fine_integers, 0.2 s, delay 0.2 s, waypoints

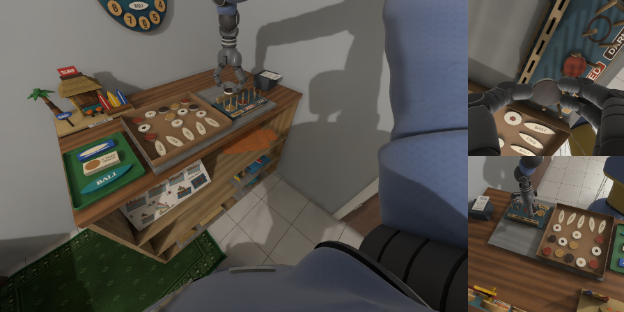R 873 -175 105, 1 1 -100, -60 -80 -1, 38, tips 0 -31 159, 15 26 159, -15 33 161. Base. Camera 133 -22 456, 65 -15 -74, -23 -97 0
87274,-17460,10474,-29712,9874,-42,3756,0,-3060,15880,1517,2630,15887,-1517,3261,16076,0,0,0

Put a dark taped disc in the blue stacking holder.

89275,-26963,10413,-29723,9906,-112,2379,0,-2549,15632,1517,2710,15879,-1517,2447,15803,-22,41,-6
